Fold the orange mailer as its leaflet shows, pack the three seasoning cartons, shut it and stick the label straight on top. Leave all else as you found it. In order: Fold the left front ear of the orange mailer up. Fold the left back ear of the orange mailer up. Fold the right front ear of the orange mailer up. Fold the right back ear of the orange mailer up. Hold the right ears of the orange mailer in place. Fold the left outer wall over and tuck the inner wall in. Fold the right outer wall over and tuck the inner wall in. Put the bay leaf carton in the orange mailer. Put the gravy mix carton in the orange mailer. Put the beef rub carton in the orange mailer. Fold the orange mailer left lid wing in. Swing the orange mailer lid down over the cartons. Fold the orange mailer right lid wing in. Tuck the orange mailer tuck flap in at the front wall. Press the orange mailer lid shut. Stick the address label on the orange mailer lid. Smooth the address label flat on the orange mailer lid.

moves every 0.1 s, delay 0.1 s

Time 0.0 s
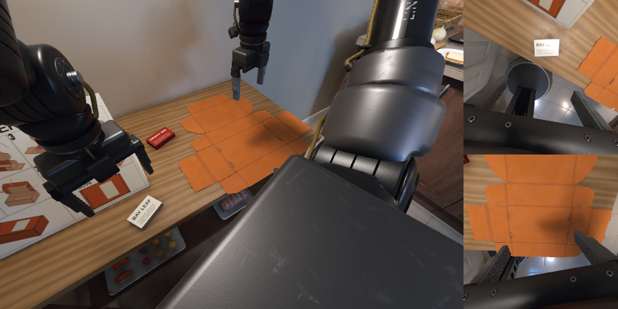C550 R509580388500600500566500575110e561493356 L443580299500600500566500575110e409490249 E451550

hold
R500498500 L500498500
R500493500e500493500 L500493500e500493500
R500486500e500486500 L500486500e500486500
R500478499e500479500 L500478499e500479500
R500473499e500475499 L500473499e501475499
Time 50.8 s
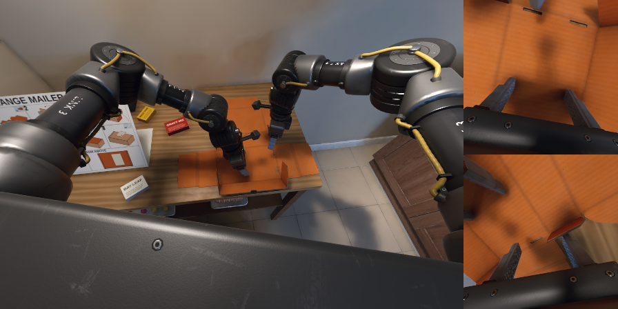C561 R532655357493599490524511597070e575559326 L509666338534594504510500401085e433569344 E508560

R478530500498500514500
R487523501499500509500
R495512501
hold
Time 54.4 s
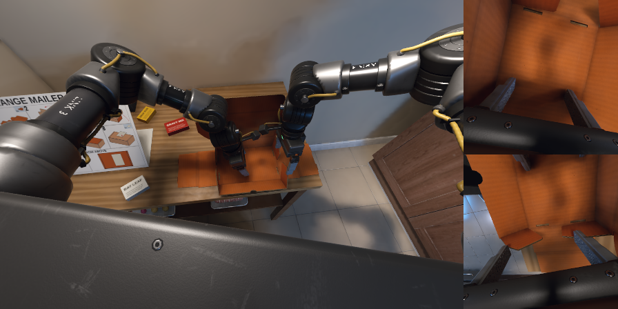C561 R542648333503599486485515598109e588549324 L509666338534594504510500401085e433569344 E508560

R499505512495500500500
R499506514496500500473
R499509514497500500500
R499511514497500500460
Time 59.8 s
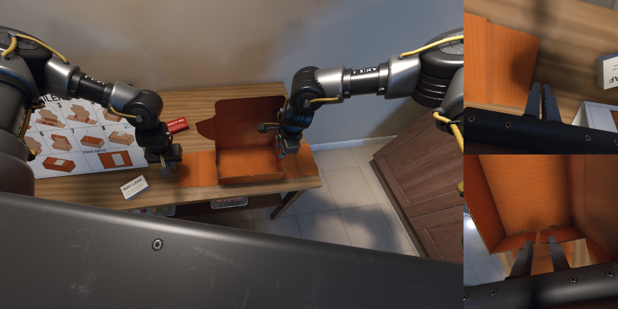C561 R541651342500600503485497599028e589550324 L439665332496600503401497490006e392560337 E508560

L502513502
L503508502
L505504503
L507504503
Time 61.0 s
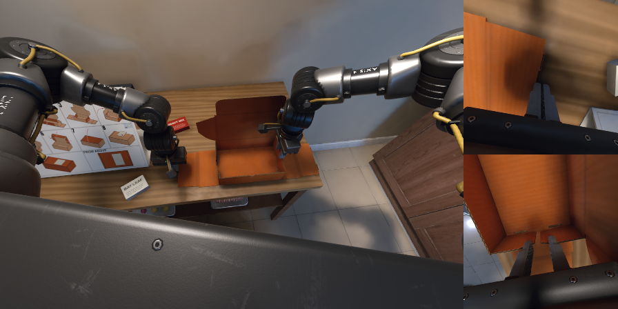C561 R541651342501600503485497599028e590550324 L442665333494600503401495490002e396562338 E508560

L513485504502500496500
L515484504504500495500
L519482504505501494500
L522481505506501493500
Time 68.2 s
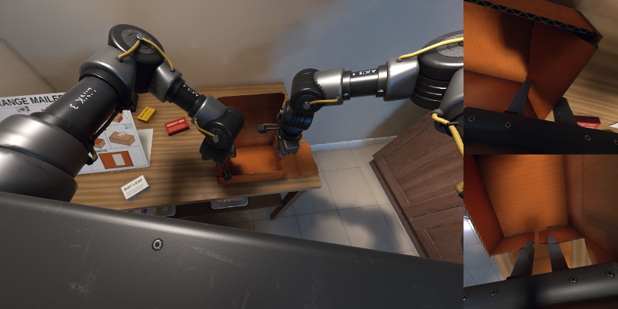C561 R541652344501600507486493599025e589551324 L485659344498590543400502491032e446561345 E508560

L493513502503499501500
L493508502505500500500
hold
hold
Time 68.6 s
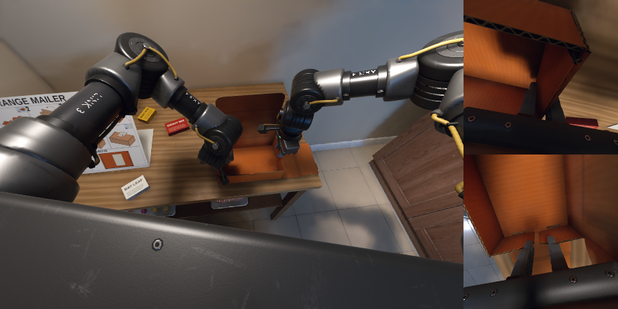C561 R541652344500600507486493599025e589551324 L482662344498588547400503491014e447564345 E508560

hold
L498505503499499501495
hold
L498505503
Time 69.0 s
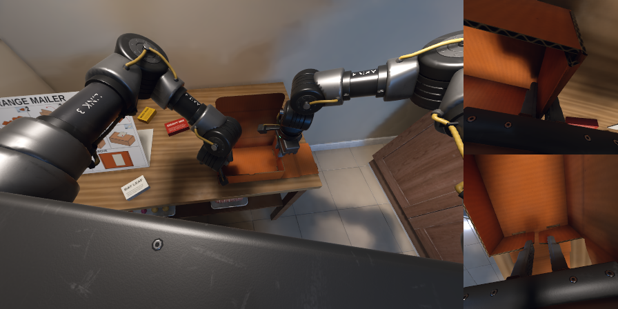C561 R541652344501600507486493599025e590551324 L482662344498588547400503490012e447565344 E508560

L498509503500500501500
L498513503
L499517503
R501517498495500500503 L499520503
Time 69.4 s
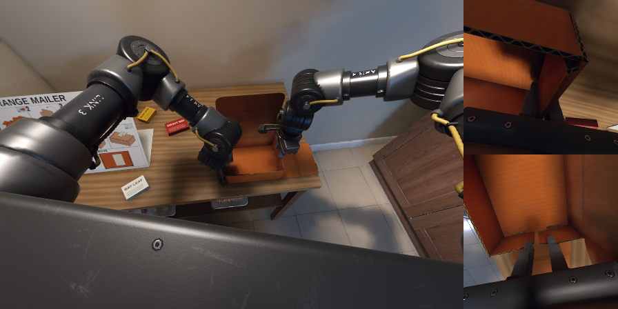C561 R541652344501600507486493599025e590551324 L482663344498588547400502491012e447566344 E508560

R501514498 L499522503
R501510498495500500504 L499523504
R501507498 L500523505
R501505499 L500523506
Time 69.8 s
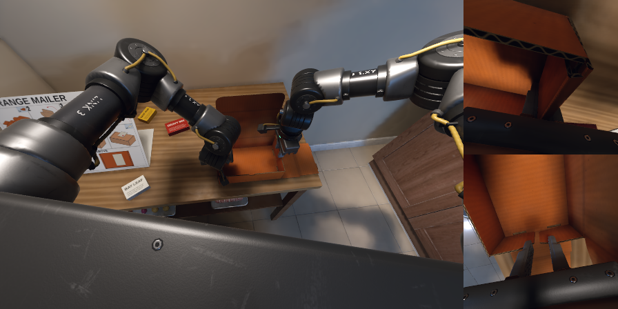C560 R541652344501600506486494599027e589551324 L482665344496590543401501490010e445567345 E508560

R501505499497499500500
R501502503500500500500 L501502503500500500500
L500502503500500500500
hold
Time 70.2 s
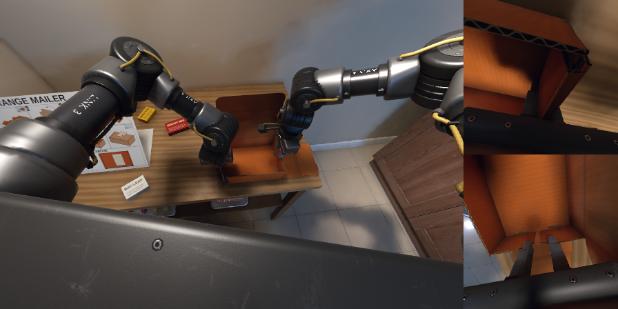C561 R541651343501600505486495599029e589551323 L482665342497593537400501490010e443566344 E508560

hold
hold
R499503501499500500497 L499503503505500500500
R499506502 L499502505509500501500
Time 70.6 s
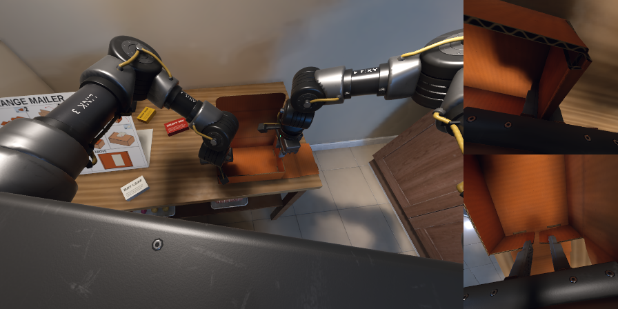C561 R541652343501600505486495599029e589551323 L482665342497592538400501490009e443566344 E508560

R499509502 L499502506513500502500
R500511502 L499506506512500501500
R500512501 L499511504509500501500
R500512501 L499514503
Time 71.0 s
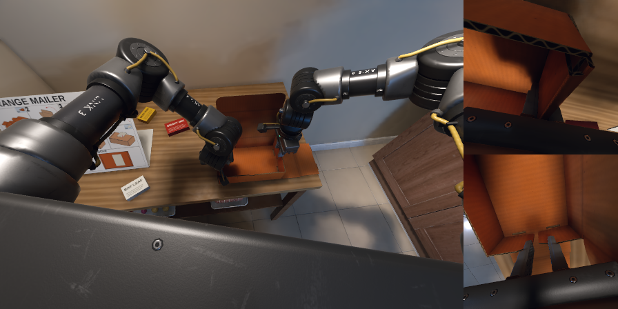C561 R541652344501600506486494599026e589551324 L482665344496589545400501490009e446567344 E508560

R500512501 L499516503
L499517503
L499518503
R501512501 L500517503
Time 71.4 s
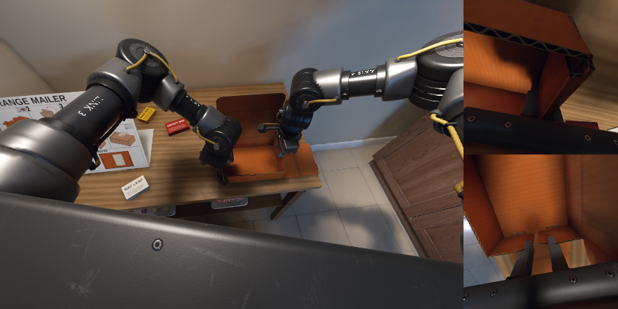C561 R541652345501600507487493599025e589552324 L482665344496590544400500490009e446567344 E508560

hold
hold
R500502500499500500520 L499511504
R500493499499500500539 L499505504
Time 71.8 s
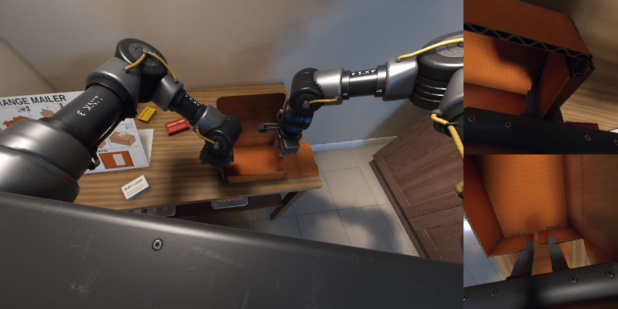C561 R541652345501600507487493599025e589552324 L482665344496590544400501490009e446567344 E508560

R501490495495499501500 L499500504e519501497
R503491493492499502500 L498496504e521496497
R503498493 Le519497497
R502505497497500500503
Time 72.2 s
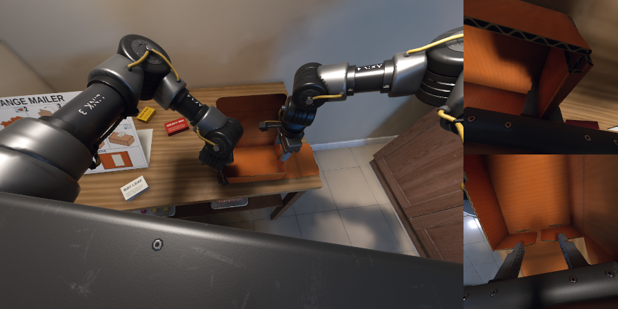C561 R541649341500600501486499599064e590549322 L482663343496589546400500491009e447565343 E508560

R500509500 L499501503
R498510503499500500495
R499511503
R499513503
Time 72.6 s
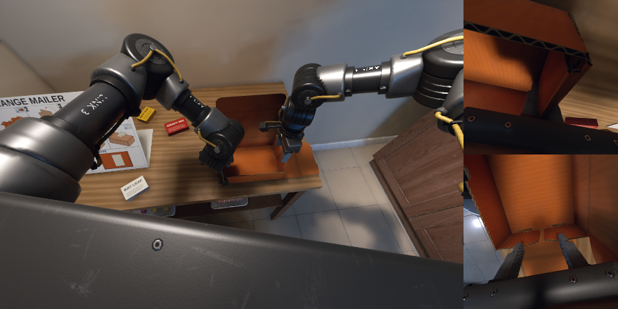C561 R541651341500600499486501599060e590550322 L482663343496588547400500490009e450564343 E508560

R500513502
R500514501
R500514501501500500500
hold
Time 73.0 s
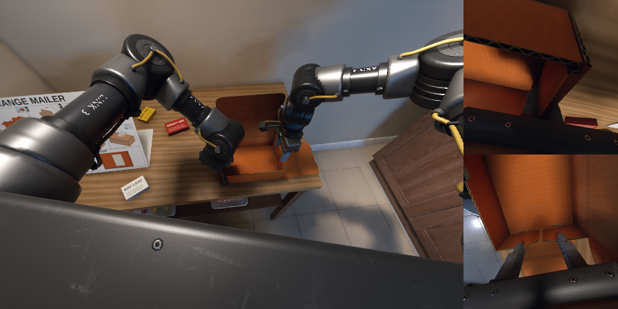C561 R541651343500600499486501599057e589551323 L482663344495588548400500490009e450565343 E508560

hold
R501513500
L499504502
R501511500 L499508502
R501510500 L499512502
R501509500 L499516502
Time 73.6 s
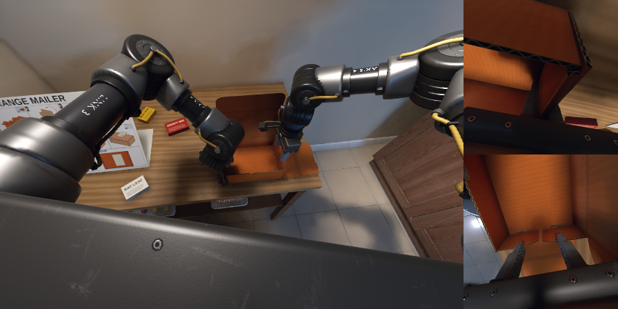C561 R541651343500600500486500599056e589551324 L482664344495588548400500490009e449565344 E508560

R501508499 L500517503
R501507499 L500517503
L500518504
L499519504
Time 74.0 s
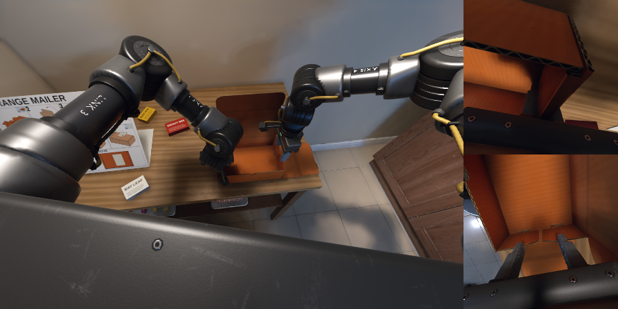C561 R541651343500600500486500599058e590551323 L482665344496589545400500490010e448565344 E508560

hold
L499518505
hold
hold
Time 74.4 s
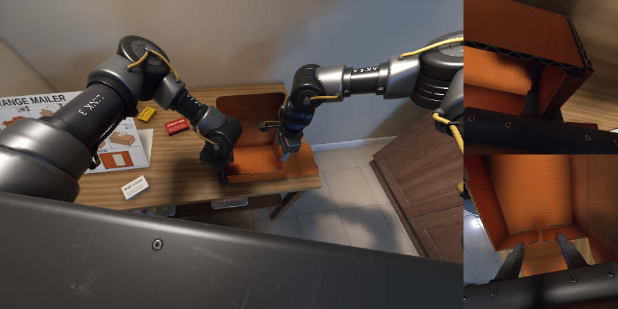C561 R541651343500600500486500599058e590551324 L482665343496590543400500490010e447565344 E508560

hold
R501499500 L499510504506500500500
R501490500500499500495 L500504503504500500500
R502483501500492500500 L500502503
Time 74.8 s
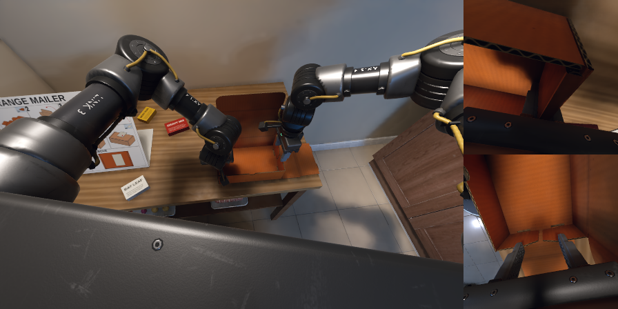C561 R541650342500600499486501599059e590551323 L482665343496591542400500491010e446565344 E508560

R503479501500485500489e502479499 L499502503
R509484500500480499500e505481498 L496502503
R515491499500479499495e507484497 L494503502
R520497499500479499500e513490495 L492504502504499501500
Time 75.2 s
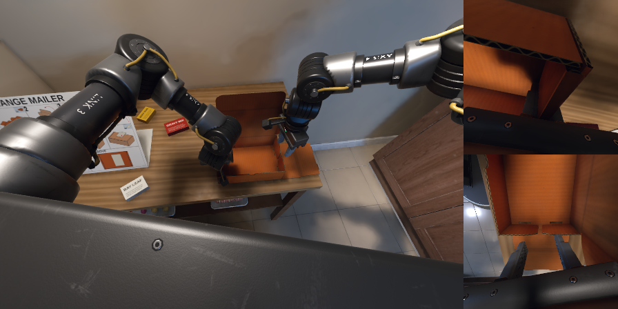C561 R544643342501600500463500593043e592543322 L482664343497590543400501490009e446564344 E508560

R522498500500479500495 L491504502
R522500499500479500500 L490504502
R523498500500479499496 L489504502
R522500500500480499500 L490504502
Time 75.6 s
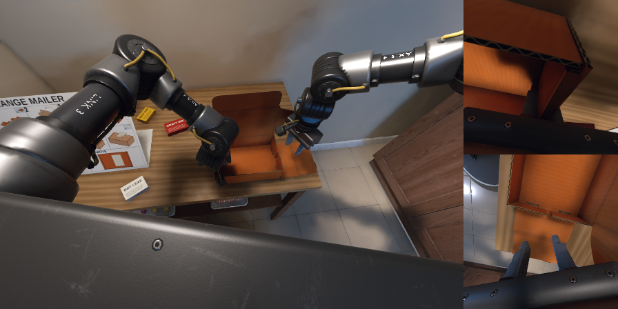C561 R551643341501600500442500582034e596541320 L479665342496590543401501489009e445565343 E508560

R522501501500480499495 L490504502
R521504501500479499500 L490504502
R520506502500479499495 L491504502
R519508502500479499500 L493505503
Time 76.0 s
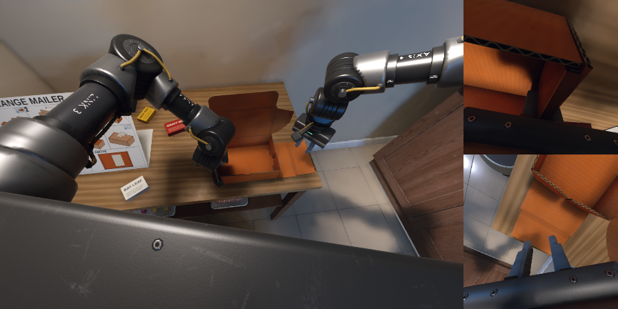C561 R560643341502600501422501563025e602540317 L477665342496590543401501489009e443565344 E508560

R517510503500480499496 L495507503
R517512504500479499500
R516514505500479499495e509512496
R515516506500479500500e511515495
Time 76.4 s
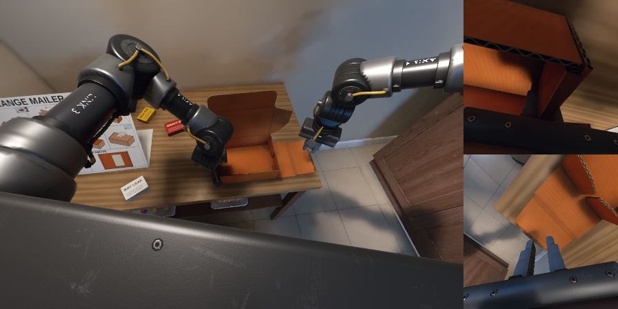C561 R567647343503600501408502539016e605541316 L477665342496591542401501489010e441565344 E508560

R515517506500480500495e510518495
R515517507501479499500e510519495
R514517506501479499500e510520494
R514518505500479499500
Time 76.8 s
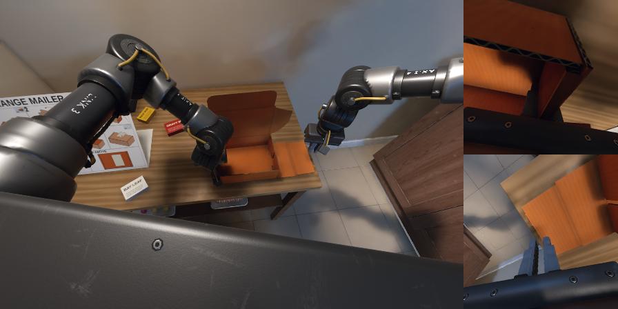C561 R573653345503600503401503513010e609547314 L477665342496591542401501489009e441565344 E508560

R513517506500480499500
R508511504500487500500
R503504502500494500503
hold
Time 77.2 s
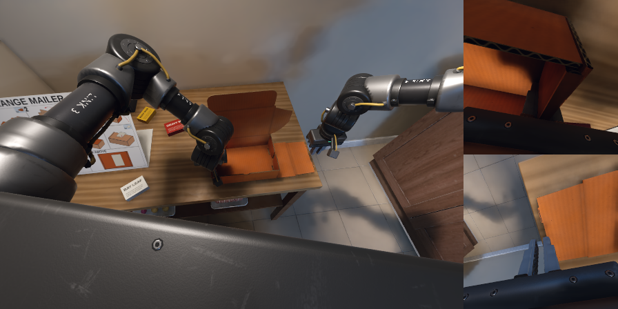C561 R577659346503600503400503491010e611551312 L477665342496591542401501489009e441565344 E508560

R500500501
R500500501500500500497
hold
hold
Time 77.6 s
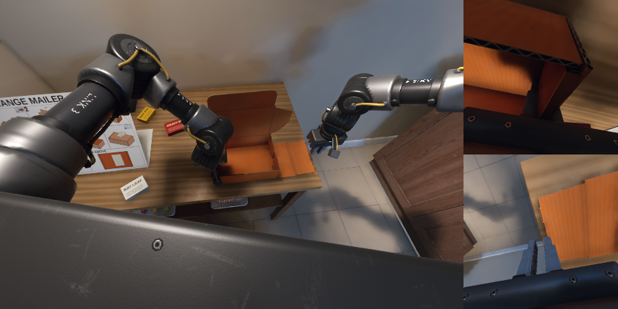C561 R577659346503600503400503491007e611551313 L477665342496591542401501489009e441565344 E508560

R498500501
hold
hold
hold
